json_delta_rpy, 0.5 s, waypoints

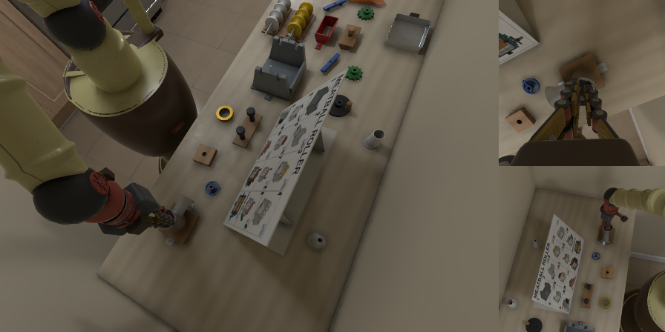R 490 -249 127, 0 1 -100, -21 -98 -1, 7. Base. Camera 755 -143 698, -29 22 -93, 79 61 -10

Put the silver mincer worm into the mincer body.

{"arm": {"position": {"x": -0.2, "y": 0.0, "z": -0.6}, "rotation": {"roll": 0.1, "pitch": 0.2, "yaw": 0.0}, "grip": 0.16}}
